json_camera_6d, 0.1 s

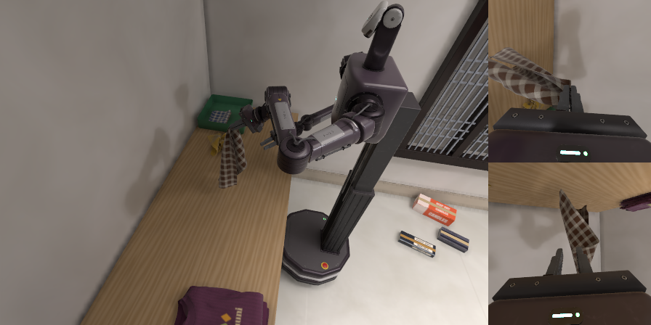R 110 -92 1375, -87 46 -19, 47 63 -62, 26. L -48 -157 1104, -81 27 51, -54 -67 -50, 2. Base. Camera 1145, 2 -71 -70
{"right": {"position": [0.110, -0.092, 1.375], "rotation": [0.166, 0.629, 0.759, 0.471, 0.626, -0.622], "gripper": 0.026}, "left": {"position": [-0.048, -0.157, 1.104], "rotation": [-0.206, 0.689, -0.695, -0.545, -0.671, -0.503], "gripper": 0.002}, "base": [0.000, 0.000, 0.000]}

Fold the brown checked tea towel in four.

{"right": {"position": [0.110, -0.092, 1.375], "rotation": [0.166, 0.629, 0.759, 0.471, 0.626, -0.622], "gripper": 0.026}, "left": {"position": [-0.048, -0.157, 1.104], "rotation": [-0.207, 0.688, -0.695, -0.544, -0.672, -0.503], "gripper": 0.000}, "base": [0.000, 0.000, 0.000]}
